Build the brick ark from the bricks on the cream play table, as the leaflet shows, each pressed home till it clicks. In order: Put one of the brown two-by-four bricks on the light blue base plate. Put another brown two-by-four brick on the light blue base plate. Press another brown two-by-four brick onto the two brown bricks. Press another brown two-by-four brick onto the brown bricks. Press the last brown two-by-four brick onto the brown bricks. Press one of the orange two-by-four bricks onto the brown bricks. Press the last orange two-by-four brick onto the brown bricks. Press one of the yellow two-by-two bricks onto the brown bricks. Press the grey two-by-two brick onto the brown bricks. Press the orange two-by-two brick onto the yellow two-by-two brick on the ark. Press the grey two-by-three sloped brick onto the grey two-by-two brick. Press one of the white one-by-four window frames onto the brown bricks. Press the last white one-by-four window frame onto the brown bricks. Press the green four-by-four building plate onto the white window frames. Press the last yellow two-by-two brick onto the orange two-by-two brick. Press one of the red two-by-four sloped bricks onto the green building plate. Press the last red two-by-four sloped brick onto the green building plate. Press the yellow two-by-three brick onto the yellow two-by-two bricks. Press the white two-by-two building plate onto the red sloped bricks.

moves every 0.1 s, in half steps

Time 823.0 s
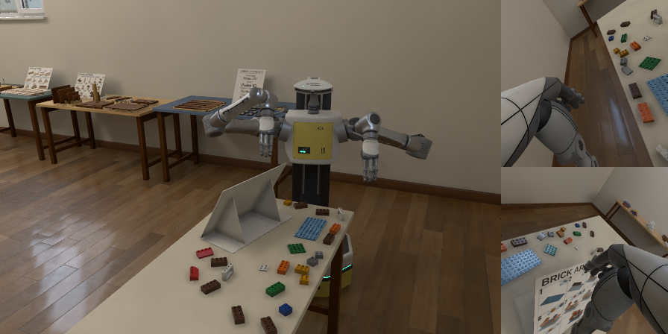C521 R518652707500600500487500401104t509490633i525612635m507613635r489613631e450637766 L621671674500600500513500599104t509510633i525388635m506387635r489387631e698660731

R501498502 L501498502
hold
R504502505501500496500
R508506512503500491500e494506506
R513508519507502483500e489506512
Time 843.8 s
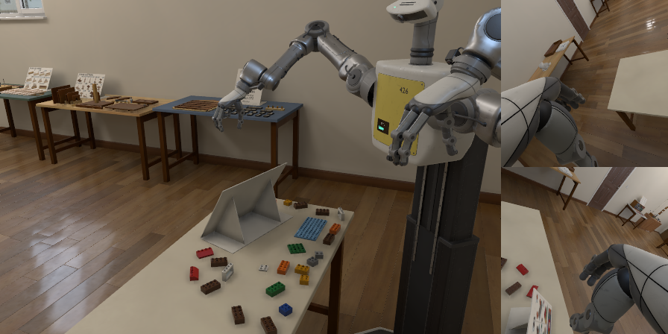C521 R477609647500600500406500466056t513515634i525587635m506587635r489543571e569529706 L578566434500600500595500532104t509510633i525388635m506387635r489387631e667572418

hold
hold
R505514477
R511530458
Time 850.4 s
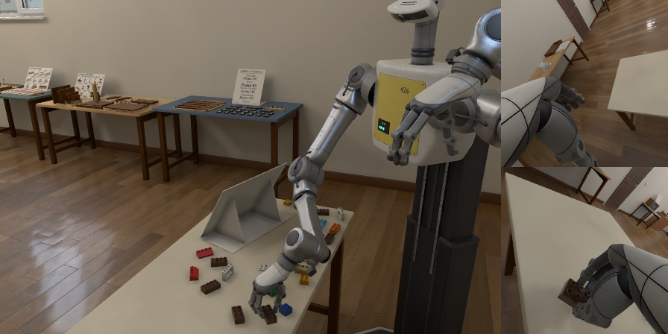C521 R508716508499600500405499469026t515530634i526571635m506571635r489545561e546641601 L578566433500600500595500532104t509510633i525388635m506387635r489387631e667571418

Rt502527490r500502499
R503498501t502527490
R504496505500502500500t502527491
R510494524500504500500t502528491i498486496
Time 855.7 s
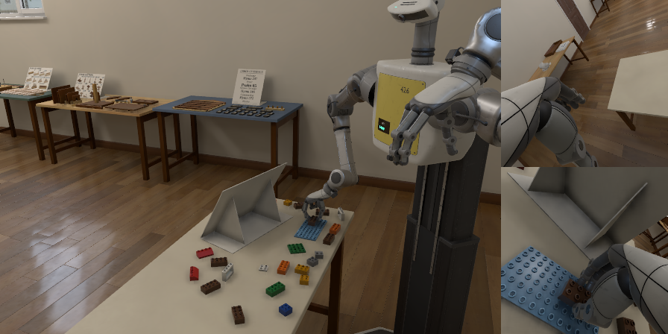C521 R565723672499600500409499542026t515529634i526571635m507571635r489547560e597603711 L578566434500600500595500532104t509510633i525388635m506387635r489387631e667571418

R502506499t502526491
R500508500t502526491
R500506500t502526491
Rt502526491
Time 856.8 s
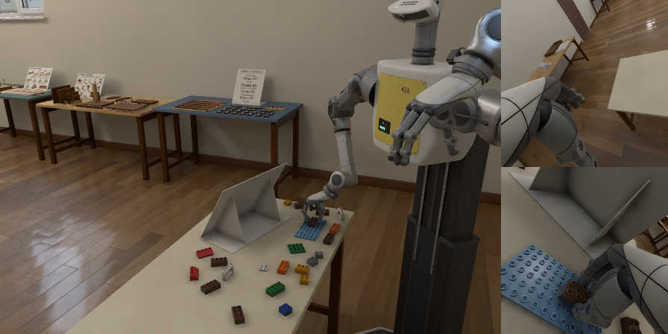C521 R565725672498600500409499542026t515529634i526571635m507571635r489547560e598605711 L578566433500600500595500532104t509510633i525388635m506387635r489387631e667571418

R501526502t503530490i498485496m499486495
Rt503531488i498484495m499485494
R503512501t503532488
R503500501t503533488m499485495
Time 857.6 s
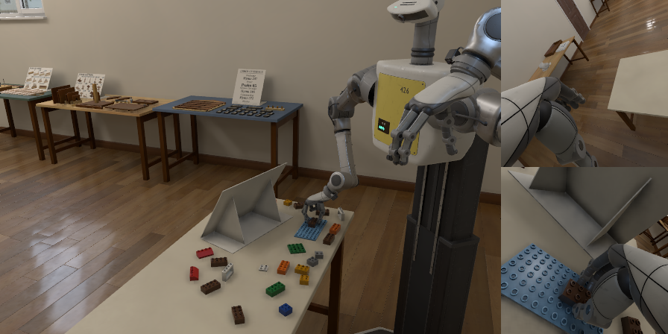C521 R565726672499600500409499542026t515529634i526570635m506570635r489547560e598605711 L578566434500600500595500532104t509510633i525388635m506387635r489387631e667571418

Rt503530489
Rt503529490i498486496m500486495
Rt503529490
Rt502521494i498490497m499490496
Rt500506499i500497499m500497499
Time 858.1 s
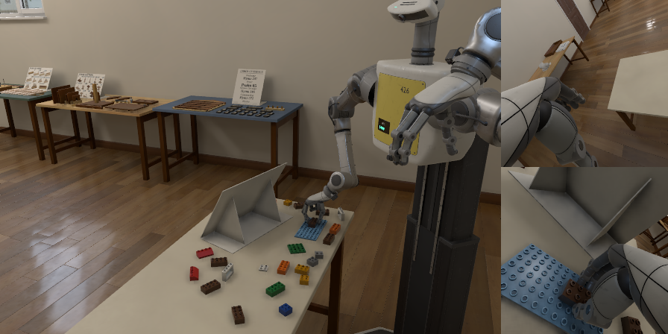C521 R565726672499600500409499542026t515529634i526571635m507571635r489547560e598605710 L578566434500600500595500532104t509510633i525388635m506387635r489387631e667571418

Rt500499500i501500500m500500499
Ri500501500m500501500
hold
Rt500500499i500501500m500501500
Rt500498500i500503500m500503500
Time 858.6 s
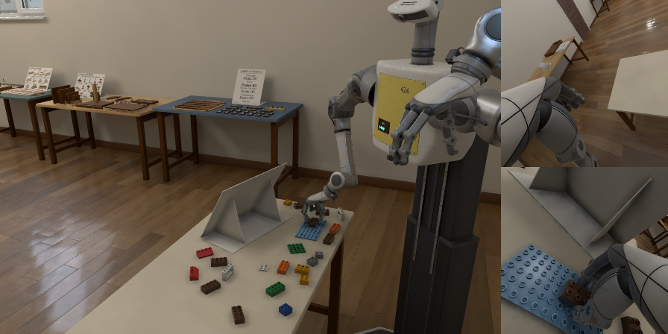C521 R565726672499600500409499542030t515526634i526572636m507573635r489547560e598605711 L578566434500600500595500532104t509510633i525388635m506387635r489387631e667571418

Rt499494500i500507500m500508500r500498504
Rt499492500i500510500m500510500r500499505
Rt499491500i500511500m500511500r500499506
Rr500499506
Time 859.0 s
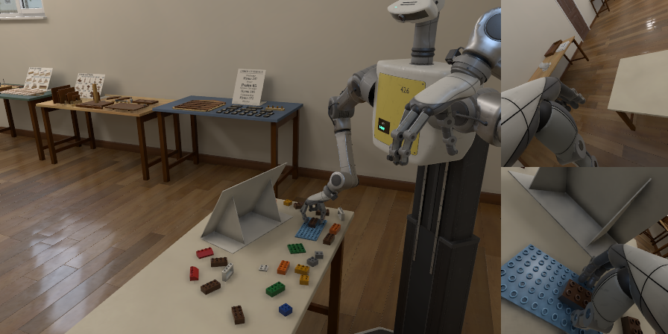C521 R565726672499600500409499542046t513519634i526581636m507582635r489546564e598605711 L578566434500600500595500532104t509510633i525388635m506387635r489387631e667571418

Rr500499505
Rr500499504
Rr500499502
hold
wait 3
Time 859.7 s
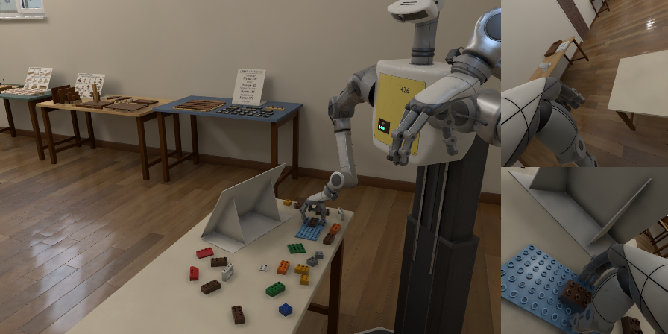C521 R565726672499600500409499542056t513515634i526586636m507587635r489544571e598605711 L578566434500600500595500532104t509510633i525388635m506387635r489387631e667571418

R500494500
R502476499e490482508
R506456492e489472512
R511448471500502500500e499478509
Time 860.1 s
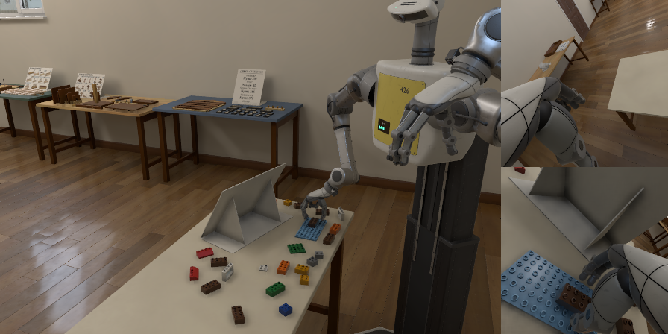C521 R566719671499600500409499542056t513515634i526586636m507587635r489544571e597602712 L578566434500600500595500532104t509510633i525388635m506387635r489387631e667571418

R520452445500504500500e509498501
R528472425500504500500e517530488
R532490413500504500500e526556477
R533498409500504500500e531568466
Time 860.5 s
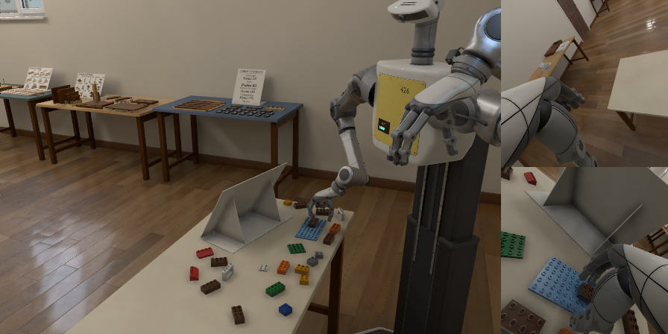C521 R572714655499600500411499545056t513515634i526586636m507587635r489544571e600606710 L578566433500600500595500532104t509510633i525388635m506387635r489387631e667571418

R532502413500504500500e529570461
R528512425500504500500
R522524440499504498500
R514530466
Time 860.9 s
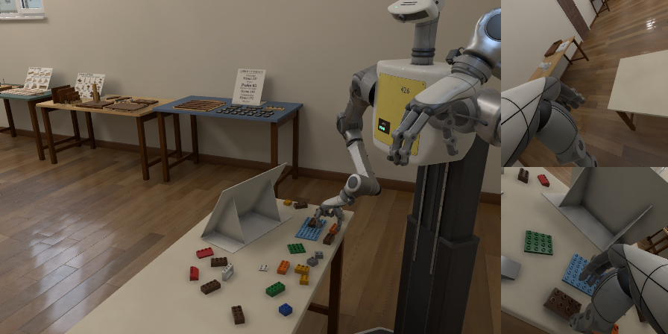C521 R577717640500600500412500547056t513515634i526586636m507587635r489544571e606620702 L578566433500600500595500532104t509510633i525388635m506387635r489387631e667571418

R506528485
R501516497
hold
hold
R501500502t500501500i500499500
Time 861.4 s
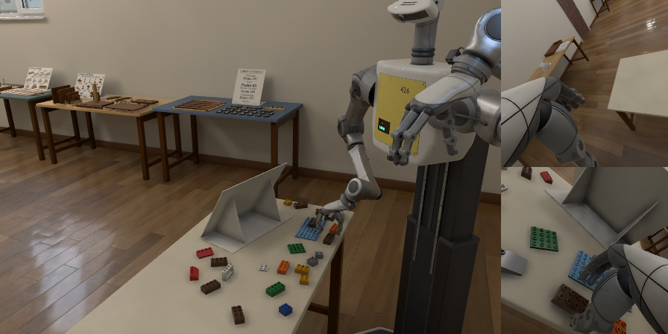C521 R578720639500600500412500547056t513515634i526586636m507587635r489544571e607623700 L578566433500600500595500532104t509510633i525388635m506387635r489387631e667571418

R500504500t501504500i500496500m500497500
R499512498t501507500i500493500m500493500
R499524498t502510500i500490500m500490500e496514489
R500532500t502510501i500489500m500490501e496518487
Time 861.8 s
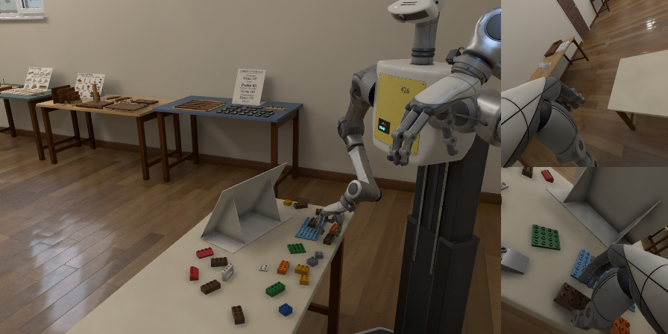C521 R577723638500600500412500547042t514522634i526579636m507580635r489544571e607625698 L578566433500600500595500532104t509510633i525388635m506387635r489387631e667571418

R500526500t502510501i500489500m500490501e496514489
R501514502500502500500t501508500i500494500m500495500
Rt500499499i500499499m500495499
R503502501500500500500t501509497i499495498m500496498
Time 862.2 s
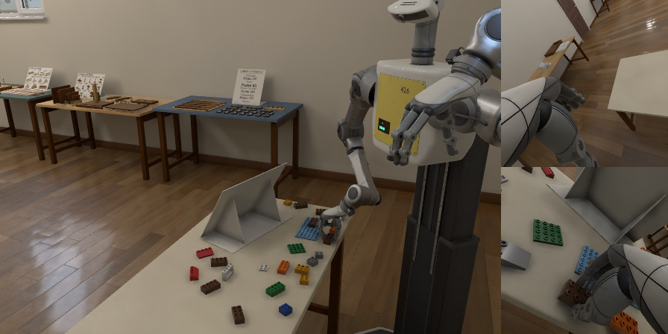C521 R577727638500600500412500548029t515527635i526572636m507572636r489544571e607627697 L578566433500600500595500532104t509510633i525388635m506387635r489387631e667571418

Rt502521494i498489497m500491497r500500497
Rt504534488i498484495m499486494
R501500502t504537486i497482494m499484493r500500497
Rt504536486r500500497
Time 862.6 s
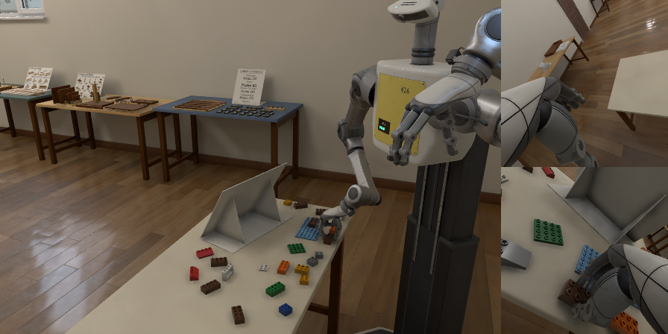C521 R577727638500600500412500548026t515529634i526571635m507571635r489544568e607627697 L578566433500600500595500532104t509510633i525388635m506387635r489387631e667571418

Rt504535486i497481494r500500497
R501496502t503534487i498482494r500500497
R499478503t503532488m499485494r500501497
R494456508t503531489i498483495r500501497
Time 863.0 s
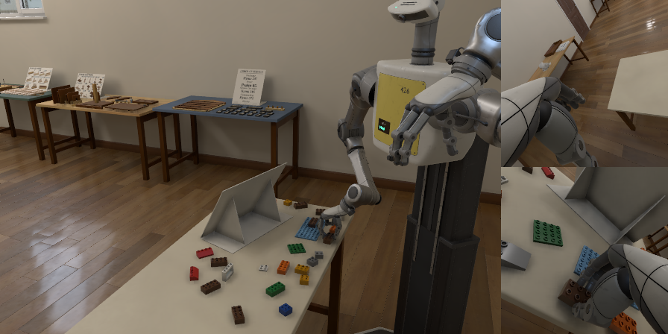C521 R577725638500600500412500548025t515529634i526571635m507571635r489544564e607626697 L578566433500600500595500532104t509510633i525388635m506387635r489387631e667571418

R480444523500498500500t503530489m500486494r500501497
R463444540500496500500t502529490i498484495m500487495e465442541
R445458556500494500500t502528490r500501498e451434544
R434474566500492500500t502528491i498485495r499502499e450432540
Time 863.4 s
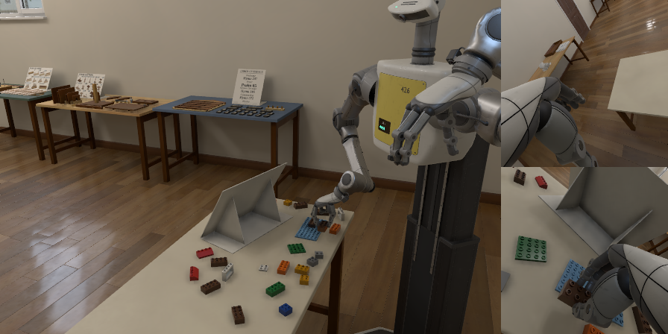C521 R570714646500600500411500545026t515529634i526571636m507571635r489545561e601615705 L578566433500600500595500532104t509510633i525388635m506387635r489387631e667571418

R439492563500492500500t502527491m499488495e457444529
R452506552498494501500t502526491e468462517
R470518531t502526492i498486496e482488504
R488524515t502526492
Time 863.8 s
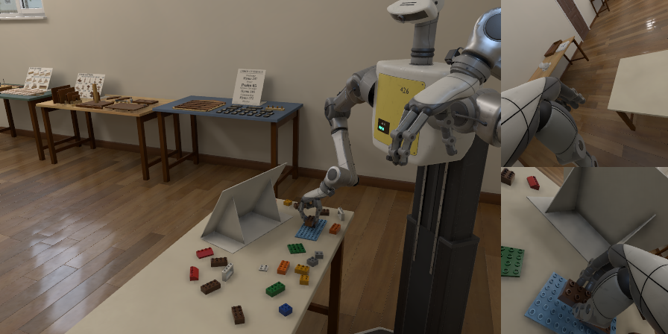C521 R559715656500600499409500541026t515529634i526571635m507571635r488547560e594606710 L578566434500600500595500532104t509510633i525388635m506387635r489387631e667571418

R499518504t502527492
Rt502527492
Rt502527491
Rt502526491m499489496
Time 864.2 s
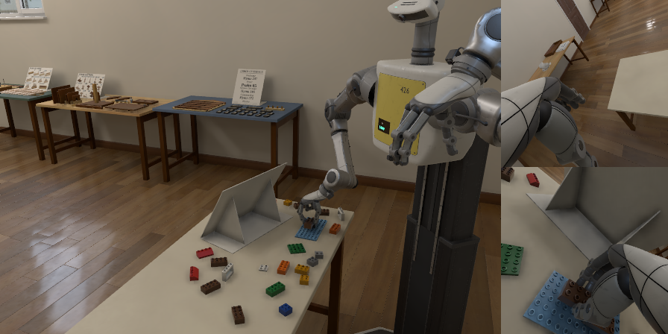C521 R559717657500600499409500541026t515529634i527571636m507571635r488547560e594608709 L578566433500600500595500532104t509510633i525388635m506387635r489387631e667571418

Rt502525492i497487496
R503502501503500501500t502526492
R505508503t502526492i498486496
R504520501501498502500t502527491
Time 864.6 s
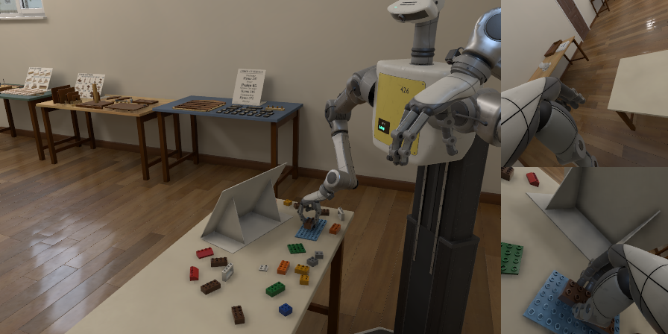C521 R559718657500600501409499542026t515529634i526571636m506571635r488547560e594609708 L578566434500600500595500532104t509510633i525388635m506387635r489387631e667571418

R503532501t502527491m500488496
R501526502t502527491
R501514504t502526491
R501506504t501526491
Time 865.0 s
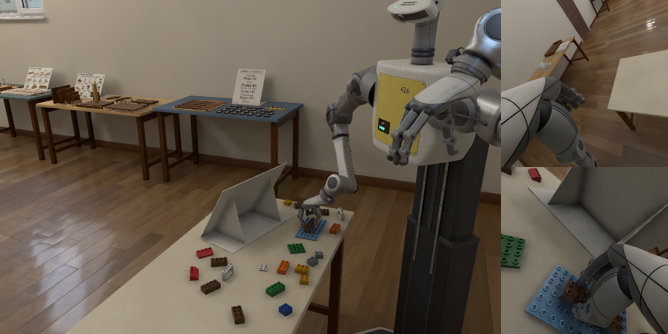C521 R559723657499600500409499541026t515529634i526571636m507571636r488547560e596612707 L578566434500600500595500532104t509510633i525388635m506387635r489387631e667571418

R503504503t501525492
R503502501t501525492
R503504501t501525492m500489495
R501502502t501524492
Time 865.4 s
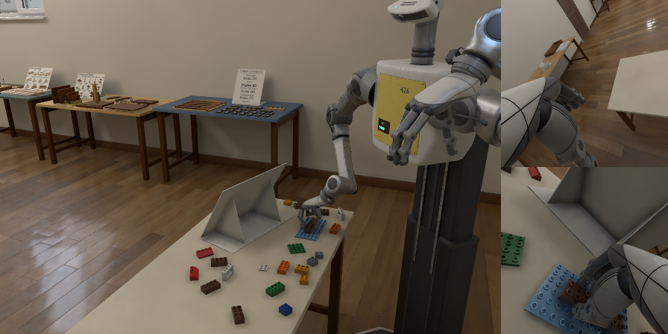C521 R559724658499600500409499541026t515529634i526571636m507571635r488547560e596613706 L578566433500600500595500532104t509510633i525388635m506387635r489387631e667571418

Rt501524492m499489496
Rt501525492
Rt501526492
R501502502t501526492
R501506502t501526492
R501512502t501526492
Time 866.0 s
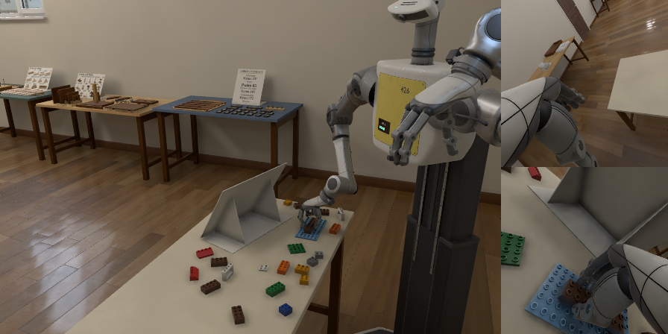C521 R559725658499600500409499541026t515529634i526571636m507571635r488547560e596613706 L578566433500600500595500532104t509510633i525388635m506387635r489387631e667571418

R501520502t501526492
R501526502t501526492e497516491
R501524502t501527491m500488495e495514491
R501516502t503528490m500487495
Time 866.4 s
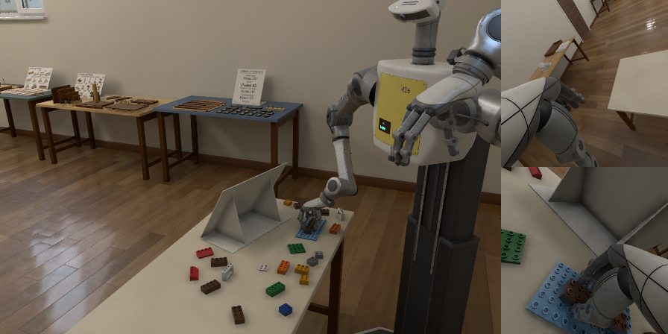C521 R559726658499600501409498541026t515529634i526570635m507571634r488547560e595614706 L579566433500600500595500532104t509510633i525388635m506387635r489387631e667571418

R501504502t503530490i497485495
R503494501t503532489i497484495m499486495
Rt503532488
R500496500t503531489
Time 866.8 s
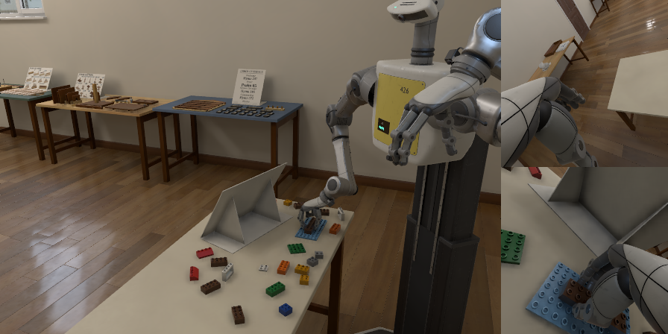C521 R559726658499600500409499541026t515529634i526571636m507571635r488547560e595613706 L578566434500600500595500532104t509510633i525388635m506387635r489387631e667571418

Rt503530489
Rt503529490i498485495m499487494
Rt503528491m499487495
Rt502521494i499489497m500490496
Rt501507498i499496499m500497499
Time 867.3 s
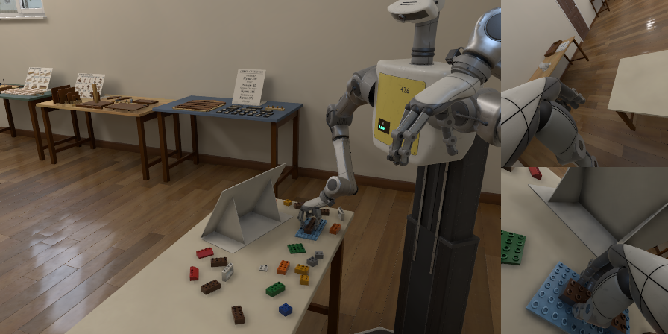C521 R559725657499600500409499541026t515529634i526571635m507571635r488547560e595613706 L578566433500600500595500532104t509510633i525388635m506387635r489387631e667571418

Rt500500499i500501500m500501500
Rt500500499
Rt500501500i500501500m500501500
Rt500500501i500501500m500501500
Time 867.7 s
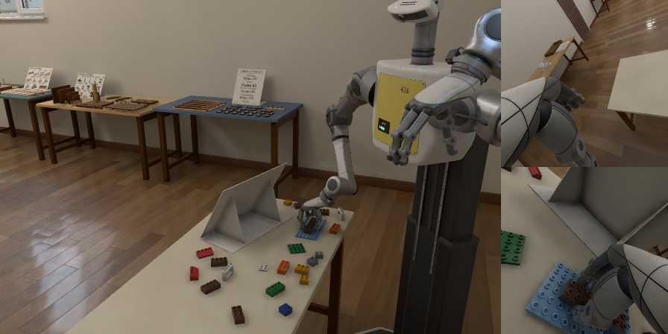C521 R559725657499600500409499541030t515526634i526572636m507573635r488547560e595613706 L578566434500600500595500532104t509510633i525388635m506387635r489387631e667571418

Rt500498500i500503500m500503500
Rt499494500i500507500m500506500r500499503
Rt499492500i500509500m500509500r501497506
Rt499491500i500510500m500510500r501497507
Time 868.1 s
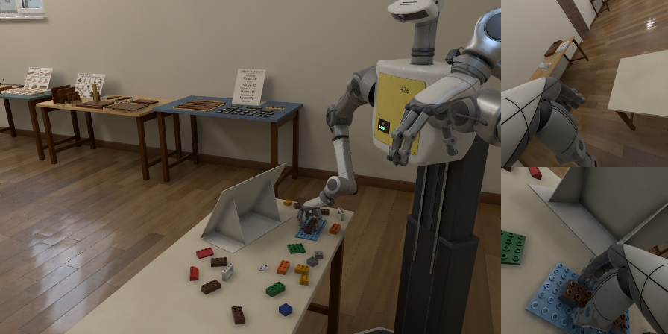C521 R559725657499600500409499541042t514521634i526580636m507579635r489545564e595613706 L578566433500600500595500532104t509510633i525388635m506387635r489387631e667571418

Ri500507500m500507500r500498506
Rr500500504
Rr500500503
hold
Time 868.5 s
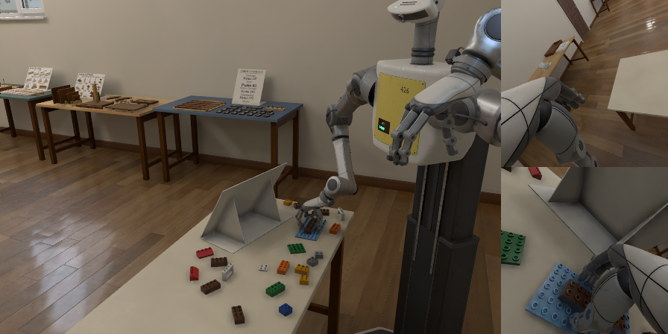C521 R559725657499600500409499541055t513515634i526586636m507586635r489543571e595613706 L578566433500600500595500532104t509510633i525388635m506387635r489387631e667571418

hold
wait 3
R500496500
R498476494
R493452485500498500500
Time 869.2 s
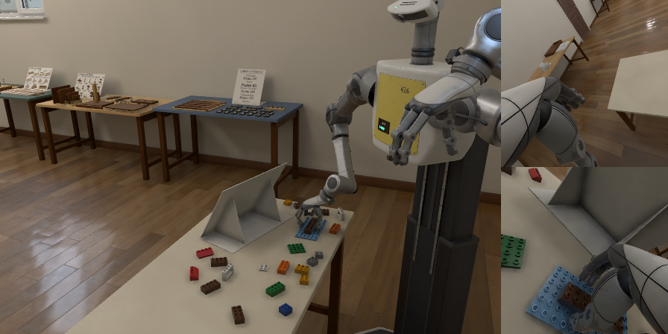C521 R559722657499600500409499541055t513515634i526586636m507586635r489543571e595612707 L578566434500600500595500532104t509510633i525388635m506387635r489387631e667571418

R482436464500496500500e478480509
R468430441500492500500
R458436425500490500500
R454444418500488500500
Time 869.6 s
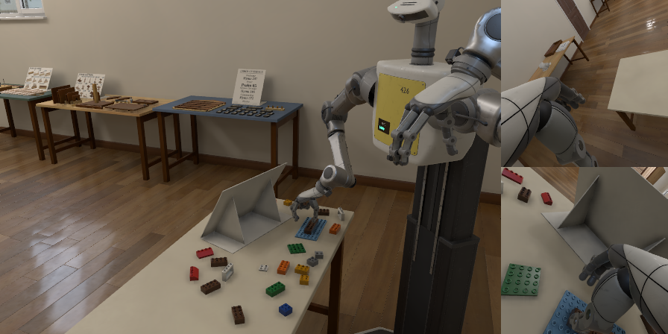C521 R551708644499600500406499535055t513515634i526586636m507586635r489543571e590610707 L578566433500600500595500532104t509510633i525388635m506387635r489387631e667571418

R454454412500488500500e459534472
R453460408500488500500e453542465
R451468409500488500500e452548457
R448472408500486500500e450548451
